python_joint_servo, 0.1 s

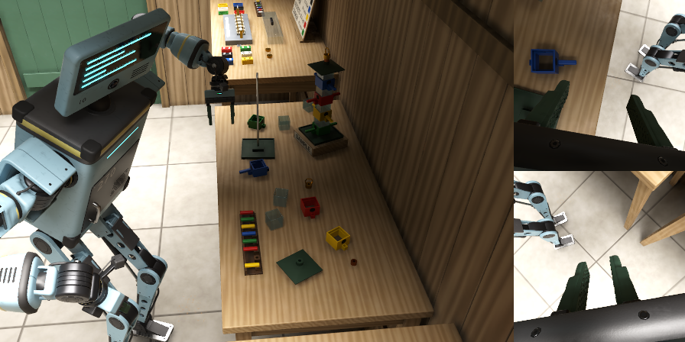R joints 76 98 -55 121 -64 71 -63, 351 -393 975, 5 44 -90, 99 -14 -1, 27. L joints 79 123 -71 127 -55 59 -73, 262 468 974, 18 -40 -90, -91 -41 -1, 72. Torso joints 429. Base. Camera 928 -985 1968, -27 74 -61, 94 33 -1
right.servo_j([1.318, 1.716, -0.964, 2.118, -1.115, 1.244, -1.094])
right.gripper.move(0.027)
left.servo_j([1.373, 2.155, -1.240, 2.209, -0.960, 1.031, -1.273])
left.gripper.move(0.072)
torso.move(0.429)
base.move(0.000, 0.000, 0.000)

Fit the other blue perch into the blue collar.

right.servo_j([1.318, 1.715, -0.963, 2.118, -1.116, 1.245, -1.093])
left.servo_j([1.369, 2.141, -1.232, 2.211, -0.966, 1.033, -1.272])
